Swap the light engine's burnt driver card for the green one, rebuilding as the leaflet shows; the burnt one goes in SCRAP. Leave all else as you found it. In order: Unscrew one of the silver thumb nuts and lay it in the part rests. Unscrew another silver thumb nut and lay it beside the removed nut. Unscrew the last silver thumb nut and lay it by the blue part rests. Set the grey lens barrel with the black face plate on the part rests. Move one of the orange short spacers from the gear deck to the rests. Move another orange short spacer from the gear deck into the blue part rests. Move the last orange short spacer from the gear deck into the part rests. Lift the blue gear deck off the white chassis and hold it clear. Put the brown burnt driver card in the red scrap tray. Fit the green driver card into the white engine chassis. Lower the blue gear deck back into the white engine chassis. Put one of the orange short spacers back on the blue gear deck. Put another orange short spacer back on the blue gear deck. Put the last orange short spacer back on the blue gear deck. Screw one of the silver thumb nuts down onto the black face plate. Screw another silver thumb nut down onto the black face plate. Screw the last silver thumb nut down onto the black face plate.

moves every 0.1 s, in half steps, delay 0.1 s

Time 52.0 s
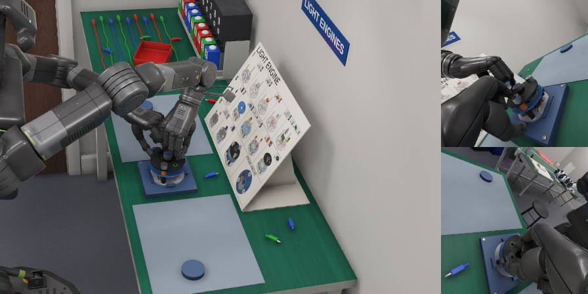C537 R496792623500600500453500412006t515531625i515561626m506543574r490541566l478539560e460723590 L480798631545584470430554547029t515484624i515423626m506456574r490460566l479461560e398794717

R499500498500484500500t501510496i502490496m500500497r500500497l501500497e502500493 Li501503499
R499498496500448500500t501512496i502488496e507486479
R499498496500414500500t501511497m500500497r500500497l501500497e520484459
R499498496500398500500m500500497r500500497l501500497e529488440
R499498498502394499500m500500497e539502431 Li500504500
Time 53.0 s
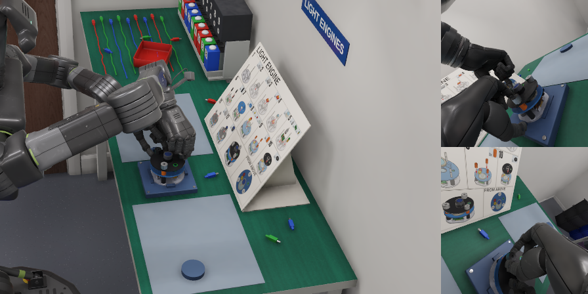C537 R496793623500600500572500431004t516533624i516561625m506544566r491540559l479539553e470720568 L480798631545584471430554547029t515484624i515423625m506456574r490460566l479461560e398794717

R499498498500410500500t499505499i501494498
R498498499500448500500t500503499r500502500l500501500 Li501504500
R498498499500482500500m500500501r500501501l500501501
Rm500500502
Rt499505499i501492498 Li500504501
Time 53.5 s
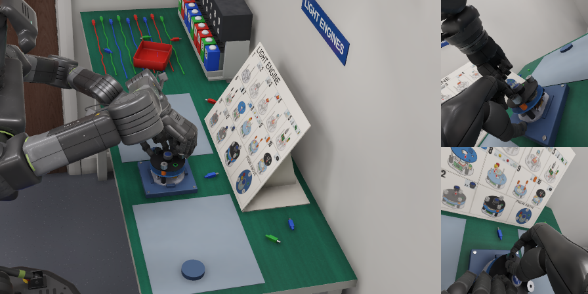C537 R496792623500600500597500475005t515533624i516561625m506544564r490542558l478541552e472717555 L480798631545584471430554547029t515484624i515423625m506456574r490460566l479461560e398794718

Ri501493498
Rt500502499i500497499m500500499
R499498498500504500500t500499500i500501500
R499498498500534500500t500498500 Li501503499
R499498498500572500500t500498500i500501500e492506560
R500498500500596500500t500497500i500502500
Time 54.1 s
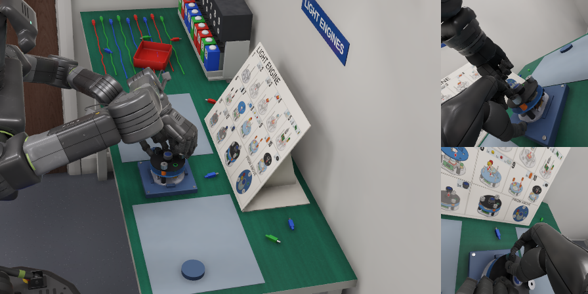C537 R496792623500600500592500461007t515531624i516563626m506544565r490542558l478541553e472718556 L480798631545584471430554547029t515484624i515424626m506456574r490460566l479461560e398794718

R499498498500604500500i500502500
R498498499500606500500m500500502r500499502l500499501e501552564
R498498499500604500500t500499500m500500504r500500502l500499504e511580549
R499498496500602500500r500500502e505564548
R498502494498602501500r500500502l500500503e488528547
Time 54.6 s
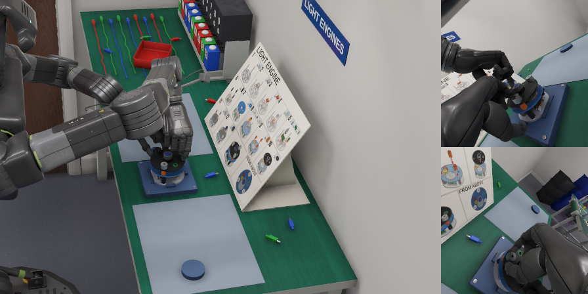C537 R496792623500600501527501404011t515529624i516565626m506544567r490541560l478540555e471728573 L480798631545584471430554547029t515484624i515423625m506456574r490460566l479461560e398794717

R499498496499588498500m500500502r500500502e479494545 Li500504500
R498498499500566500500i499500500m500500502r500500502l500500502e467468545
R499498498500552500500m500500502r500500502e458458551
R499496498500550500500m500500502r500500502e450458559
R500498500502538499500m500500502r500500502l501500501e463478546 Le498498501
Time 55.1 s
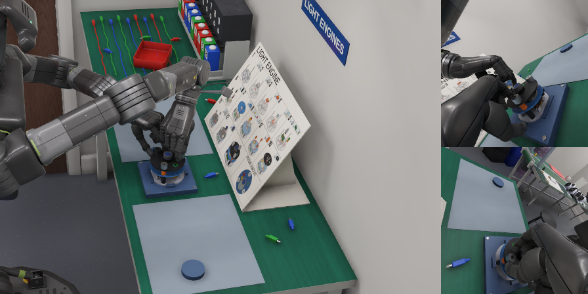C537 R496793623500600499464499407011t515528624i515566626m506544570r490541563l478540558e465726584 L480798631545584471430554547029t515484624i515423626m506456574r490460566l479461560e398794717

Rm500500502
R499500496m500500502r500499501
Rm500500502r500499501l500499501 Li500504499
Rm500500502
hold
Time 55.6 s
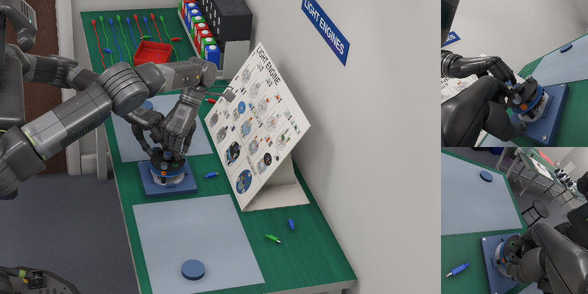C537 R496792623500600500452500412011t515528624i515566626m507543573r490540566l478539560e461723590 L480798631545584471430554547029t515484624i515423625m506456574r490460566l479461560e398794717

Ri500498500
Rt500505500i501494500 Li501504500
Ri501494500
Ri501493500
R499496498t500501500i500497499
R499498498t501505499i501493498m500500499l501500499
Rt501509497i502489496m500500497r500500497l501500497
